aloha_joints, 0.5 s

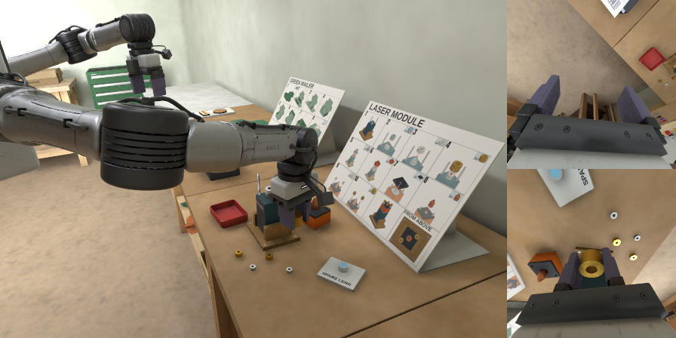R joints 67 88 -84 90 90 -74 -75, 395 -624 99, 0 1 -100, -98 21 0, 34. L joints 102 6 -84 94 103 -96 89, 441 -80 330, 0 0 -100, 0 -100 0, 94. Torso joints 361. Base. Camera -128 -963 495, 69 60 -40, 63 -77 -6
[1.782, 0.103, -1.466, 1.638, 1.790, -1.680, 1.558, 1.00, 1.177, 1.536, -1.465, 1.579, 1.562, -1.284, -1.317, 0.36, 0.361, 0.000, 0.000, 0.000]

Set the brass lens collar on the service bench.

[1.783, 0.103, -1.466, 1.638, 1.791, -1.680, 1.558, 1.00, 1.196, 1.460, -1.693, 1.475, 1.579, -1.073, -1.295, 0.26, 0.361, 0.000, 0.000, 0.000]
